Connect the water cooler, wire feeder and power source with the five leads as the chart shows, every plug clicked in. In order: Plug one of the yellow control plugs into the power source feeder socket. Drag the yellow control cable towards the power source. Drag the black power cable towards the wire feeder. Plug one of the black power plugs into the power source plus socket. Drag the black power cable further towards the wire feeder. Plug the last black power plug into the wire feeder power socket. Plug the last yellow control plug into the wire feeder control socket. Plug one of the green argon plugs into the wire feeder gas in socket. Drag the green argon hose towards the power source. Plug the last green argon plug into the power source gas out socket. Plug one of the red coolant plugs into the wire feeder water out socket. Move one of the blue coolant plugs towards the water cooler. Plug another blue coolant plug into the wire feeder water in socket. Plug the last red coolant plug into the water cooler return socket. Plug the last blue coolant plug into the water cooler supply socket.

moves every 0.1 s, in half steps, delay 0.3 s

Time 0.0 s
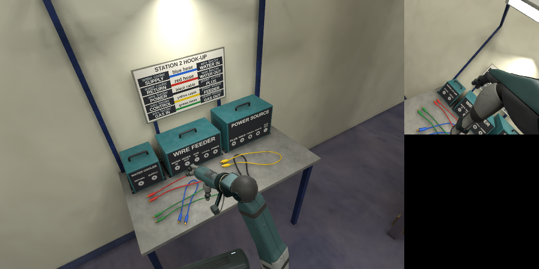C537 R482658381464588532442452566096t515488623i521606624m504606625e543709325

hold
R500498500
R500494500e500494500
R500486500e501486498
R500478500e502478499
R500472500e502472499
R500468500e502466499
R502460501e501460498
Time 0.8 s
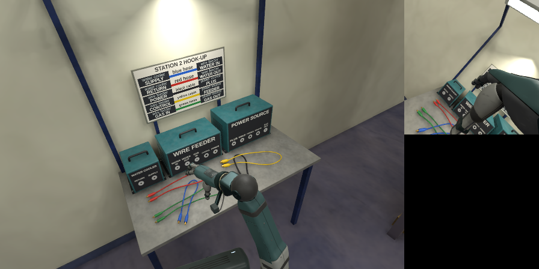C537 R482655381464588532442452566096t515488623i521606624m504606625e543706325

R500454500e498456501
R500448500e492454508
R500446500e488454513
R500450500e491454510
R500454500e495456505
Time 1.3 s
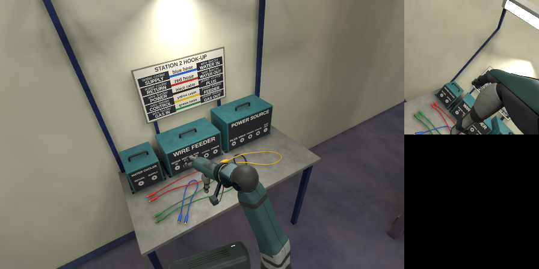C537 R482644381464588532442452566096t515488623i521606624m504606625e542695326

R500456500e499456502
R500456500e500456500
R500456500e501456498
R500456500e500456500
R500458500e502458499
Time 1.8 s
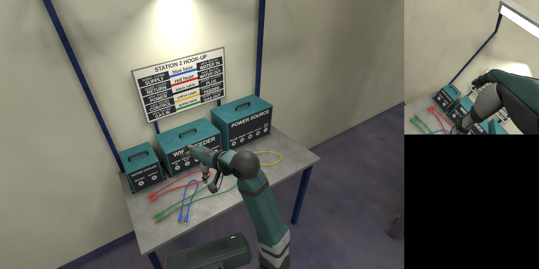C537 R482632381464588532442452566096t515488623i521606624m504606625e541684327

R500460500e503458495
R500456500e501458498
R502456501e501456498
R500456500e498456501
R500456500e499458502
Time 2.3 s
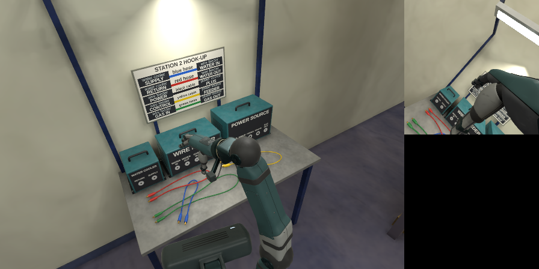C537 R482620381464588532442452566096t515488623i521606624m504606625e541673327

R500456500e500458500
R500458500e503458497
R500460500e505458495
R500456500e499456502
R500456500e498456501
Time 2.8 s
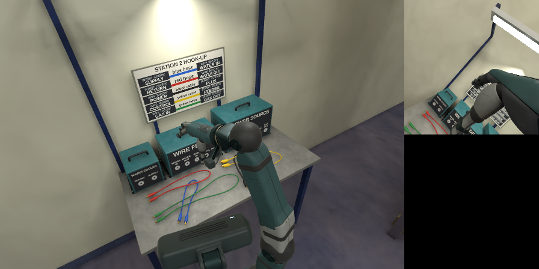C537 R482609381464588532442452566096t515488623i521606624m504606625e541661327

R500458500e500458500
R500458500e502458499
R502454501e499456502
R500456500e502456499
R500456500e500456500
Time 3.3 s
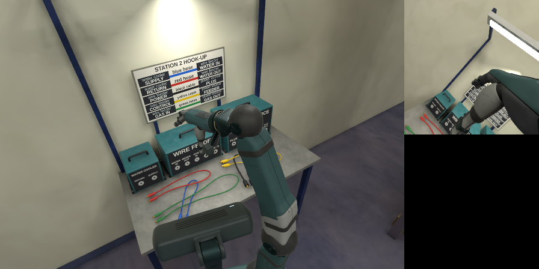C537 R482598381464588532442452566096t515488623i521606624m504606625e541650327

R500456500e498456501
R500458500e501458498
R500458500e502458499
R500456500e501456498
R500454500e499456502
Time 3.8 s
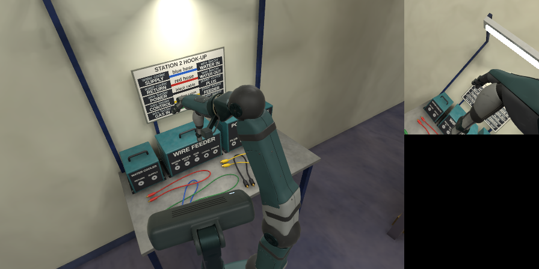C537 R482587381464588532442452566096t515488623i521606624m504606625e541639327

R500456500e501456498
R500458500e502456499
R502458501e502458499
R502458501e502458499
R500456500e500456500
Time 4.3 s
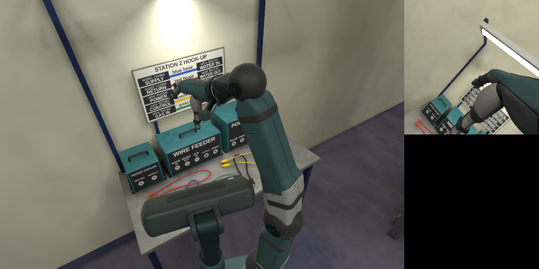C537 R482575381464588532442452566096t515488623i521606624m504606625e541627327

R500456500e500456500
R500458500e502456499
R500462500e508458492
R500466500e514460485
R500474500e512466487
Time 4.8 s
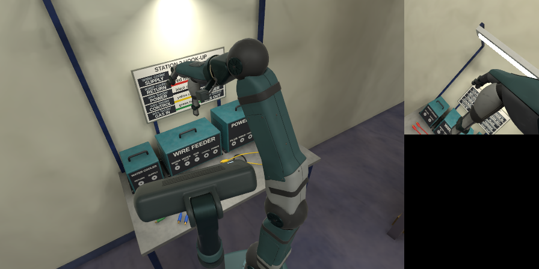C537 R482564381464588532442452566096t515488623i521606624m504606625e541616327

R500480500e506478493
R500488500e500488500
hold
hold
hold
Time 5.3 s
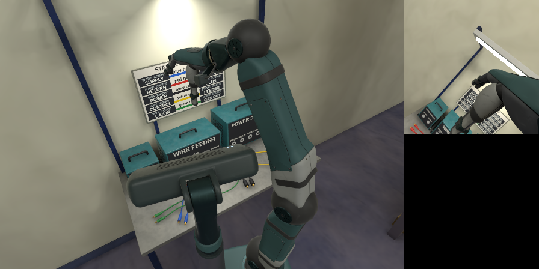C537 R482558381464588532442452566096t515488623i521606624m504606625e544609324

B500500498
B501500493
B502500485
B503500476
B504500468
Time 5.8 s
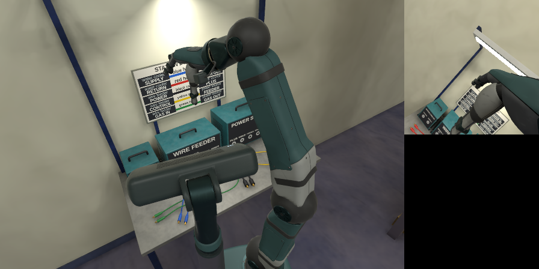C537 R483558382464588532443452567096t515488623i521606624m504606625e543609325

R502498500 B505500460
B506500453
B507500446
B508500440
B509499434
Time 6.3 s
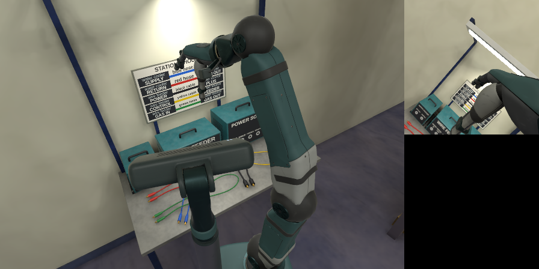C537 R491558390469588536451452573096t515488623i521606624m504606625e544609326

R502500500 B509499429
B510499425
R502500500 B510499421
B511499418
B511499415
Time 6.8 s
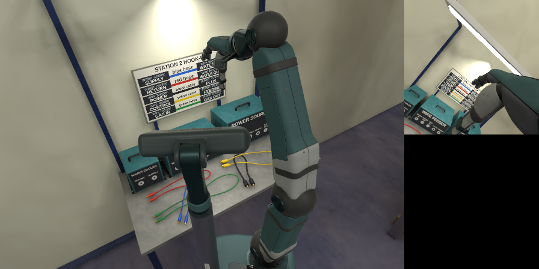C537 R509558404478588543470452583096t515488623i521606624m504606625e545609328

B511499414
B511499413
R502500499500500500500 B511499413
B511499413
B511499415
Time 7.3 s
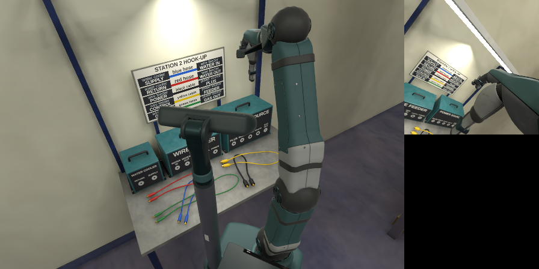C537 R536558414492588547497452588096t515488623i521606624m504606625e548609331

B511499418
B511499421
B510499425
B509499429
B508499434
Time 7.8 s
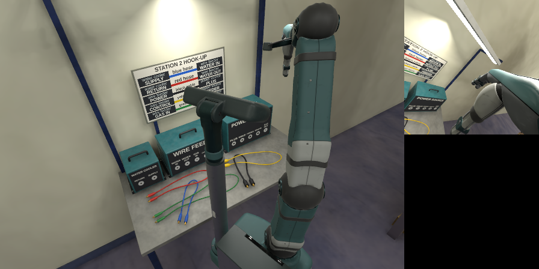C537 R565558415507588547524452585096t515488623i521606624m504606625e551609333

R499498499 B508499440
B507499447
B506499454
B505500461
R498500499 B504500468
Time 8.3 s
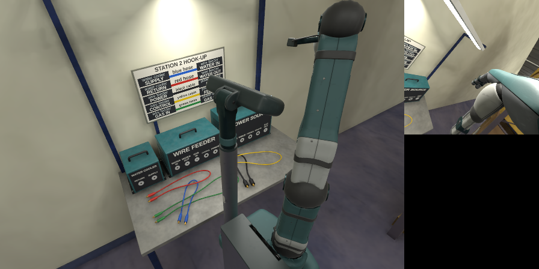C537 R586558410518588545542452577096t515488623i521606624m504606625e554609334

B503500476
B502500484
R497500501 B501500493
B503500500
B509500508
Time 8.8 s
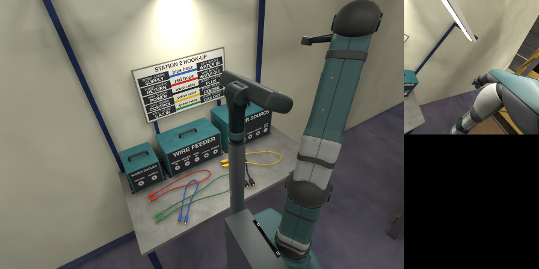C537 R596558407522588542550452572096t515488623i521606624m504606625e555609334

B518500516
B528500525
B536501532
R503500502500500500500 B543501539
B550502543
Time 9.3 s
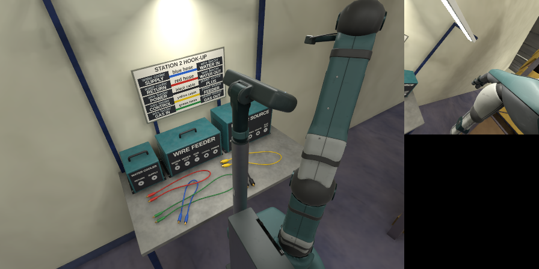C537 R599558410521588543548452574096t515488623i521606624m504606625e562609336

B557502548
B562503553
B566503556
B570504559
B572504561
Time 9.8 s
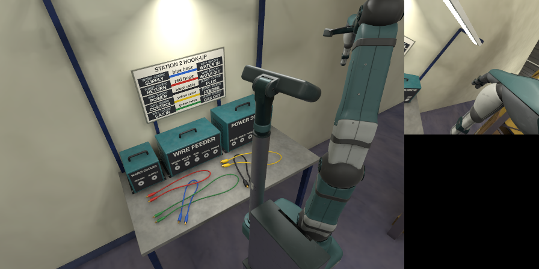C537 R612558429514588546536452580096t515488623i521606624m504606625e586609350

B574505562
R499500501 B574505561
B574504560
B571504557
B569504557
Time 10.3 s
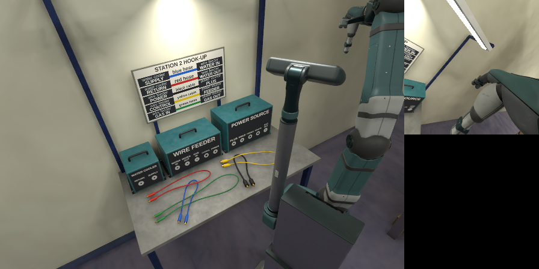C537 R623558458503588548517452586096t515488623i521606624m504606625e616609375

B565504554
B561503548
B555503543
B548502539
B541502533
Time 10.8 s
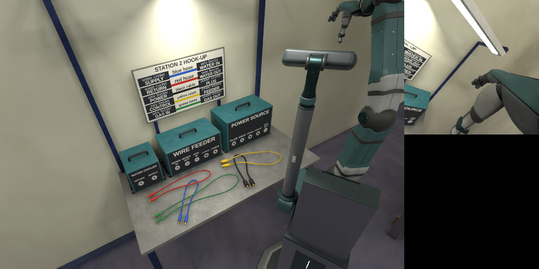C537 R629558487494588548499452588096t515488623i521606624m504606625e638609404

B533502526
R499500498 B525501520
B517501512
hold
hold
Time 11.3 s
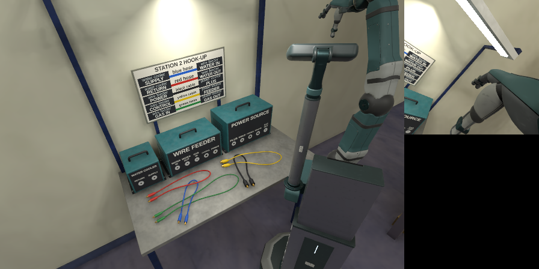C537 R629558505488588546489452587096t515488623i521606624m504606625e648609423

hold
hold
hold
hold
hold
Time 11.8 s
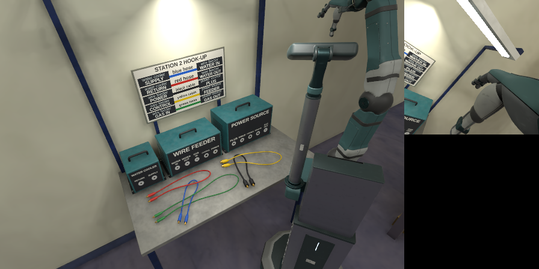C537 R629558506488588547489452587096t515488623i521606624m504606625e649609425

hold
E513506
E539518
E574535
E607550
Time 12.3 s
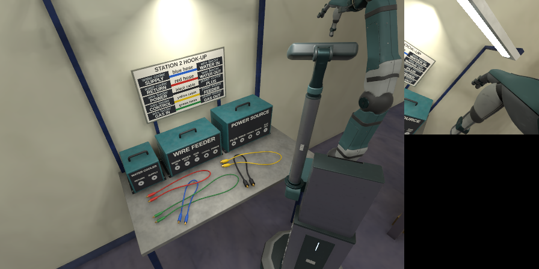C537 R629558506488588547488452587096t515488623i521606624m504606625e649609425

E629561
E637564
E629561
E606550
E571533
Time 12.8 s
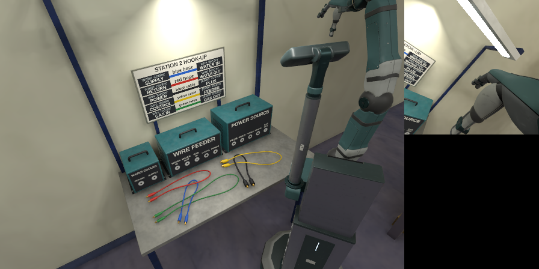C537 R629558506488588547488452587096t515488623i521606624m504606625e649609425

hold
hold
hold
hold
hold
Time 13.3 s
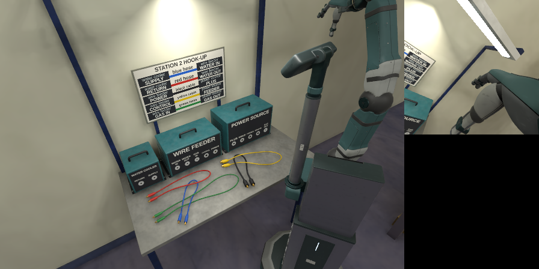C537 R629558506488588547488452587096t515488623i521606624m504606625e649609425

hold
hold
Rm500497500
Ri498500500m500480498
Ri496500500m500453483
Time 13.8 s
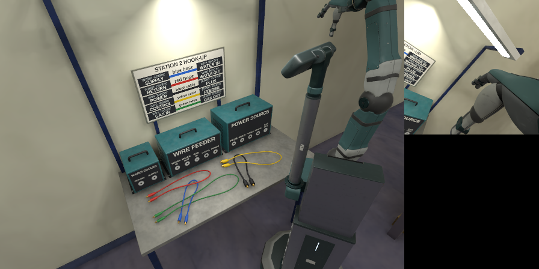C537 R629558506488588547488452587096t515488623i521606624m504606625e649609425

Ri495500500m502444459
Rm502460454
Ri498500500m502484467
hold
Rm500499495
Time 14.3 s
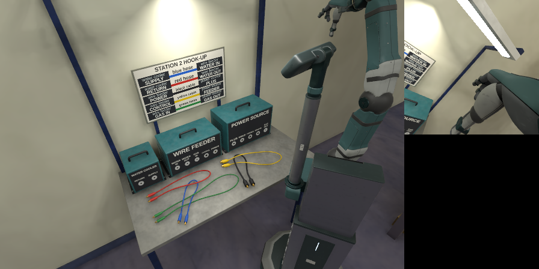C537 R629558506488588547488452587073t515488623i516605624m506547589e649609425

Rt500502501i499498501
R493528517490500501500t500512501i499489501
R482564541477498502500i500489501
R474590557468498501500t500512501i500486501
R471596558467498499500t500507499i500488500
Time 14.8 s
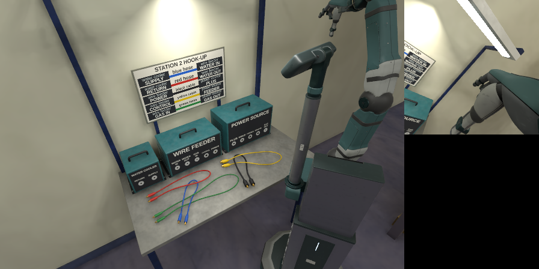C537 R629560507488589545489454588067t515490624i515601625m506543574e649609425

R470598549468500501500t500506499i500488500
R470598545470500502500t500509500i500489500
R468600544471500500500t500511500i500488500
R467602543471500500500t500510500i500495500
R465602539471500500500t500509500i500495500
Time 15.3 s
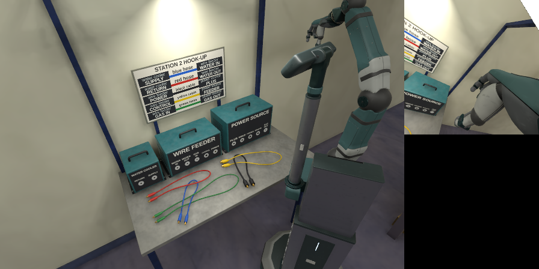C537 R621585519487597518488480597041t515506625i515581625m506543574e649608427

R463602533474500499500t500509500i500497500
R463604531477500499500t500505499i501490498m500500499
R464604529478500500500t500500499i500498500m500501500
R462604528478502500500t500507499i500492499
R462604525479502498500t502522495i502481495m500500498
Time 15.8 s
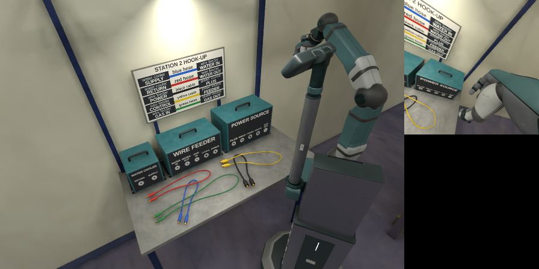C537 R612612528488599494488505599022t515520625i516571625m506543574e648608432

R460604521481500499500t500502500i500502500m500500501
R459604518484500499500
R457606517486502500500i498514503
R458606516488502499500
R457606514490502501500
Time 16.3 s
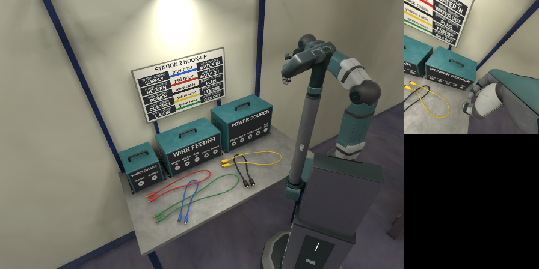C537 R602639534489597476489523597013t516527623i516566624m506544574e646608439

R456604512492502502500
R455602511493502500500
R454602508494500501500
R453602509496502502500
R451602508498502503500
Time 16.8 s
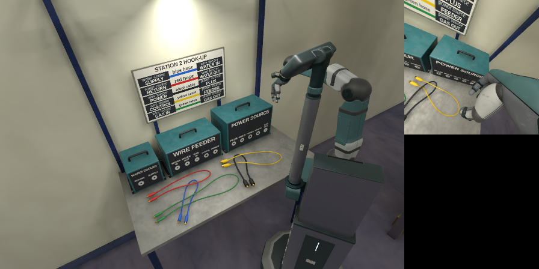C537 R591667537489594467490532594021t515522624i515572626m506544575e642608447

R450602507501502506500
R446600505503500507500
R445598504504500508500
R442598505506502509500
R441596506508502510500
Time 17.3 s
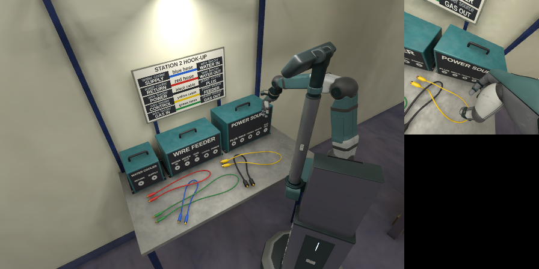C537 R578693539486593465490534594021t515522624i515572626m506544575e635611457

R439592505511500512500
R433590503513500516500
R431588502515500517500
R426586503516500520500
R422582501516500523500
